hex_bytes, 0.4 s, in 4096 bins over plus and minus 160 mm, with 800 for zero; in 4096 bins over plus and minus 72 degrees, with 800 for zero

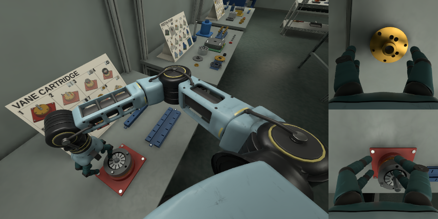R -235 478 163, 0 100 0, 50 0 87, 46, tips 18 -31 131, 19 31 131, -19 31 131, -19 -31 131. L -580 525 -182, 0 100 0, 18 0 98, 112, tips 18 66 131, 19 -66 132, -19 -66 132, -19 66 131. Base. Camera 572, 0 76 65, 100 0 0

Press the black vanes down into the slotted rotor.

7CA7FF80D800800800974800800800800800800800800800800800800800800800800800800000800800800800800800800800800800800800800800800
